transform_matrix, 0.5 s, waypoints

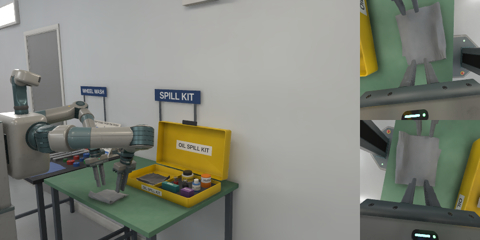R 439 -248 56, -9 25 -96, 99 9 -7, 25. L 419 -94 54, 3 -17 -98, -100 -9 -2, 24. Base. Camera -503 -1559 697, 73 66 -16, 67 -74 -1
right matrix: -0.070 0.993 -0.091 0.439 0.963 0.091 0.253 -0.248 0.260 -0.070 -0.963 0.056; gripper: 0.025
left matrix: 0.083 -0.996 0.033 0.419 -0.982 -0.087 -0.169 -0.094 0.172 -0.018 -0.985 0.054; gripper: 0.024
base: 0.000 0.000 0.000

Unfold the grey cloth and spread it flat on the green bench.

right matrix: -0.106 0.993 -0.061 0.467 0.961 0.118 0.250 -0.244 0.255 -0.032 -0.966 0.051
left matrix: 0.111 -0.992 -0.059 0.451 -0.991 -0.106 -0.079 -0.093 0.072 0.068 -0.995 0.051
base: 0.000 0.000 -0.001
